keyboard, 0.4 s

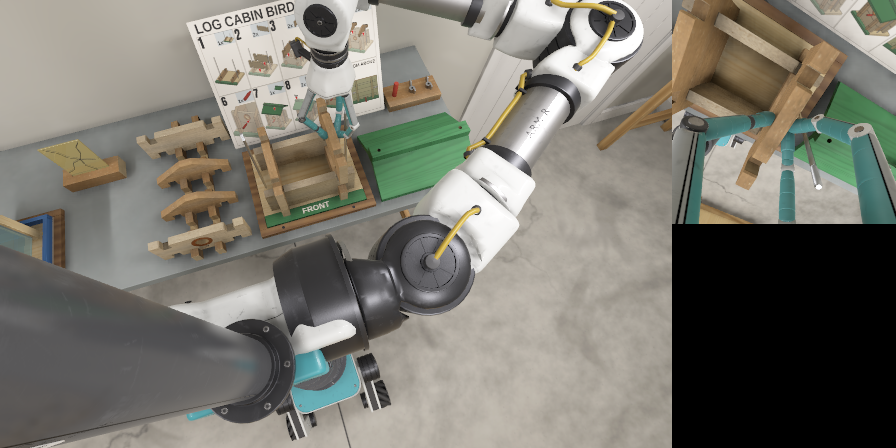R -25 623 453, -1 100 0, 96 1 29, 10, tips 0 -17 198, 3 8 196, -4 8 196. Base. Camera 792, -3 93 36, 100 3 0

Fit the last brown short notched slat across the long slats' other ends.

> f35 w1 z10 index 1 -1 1 middle -1 -1 0
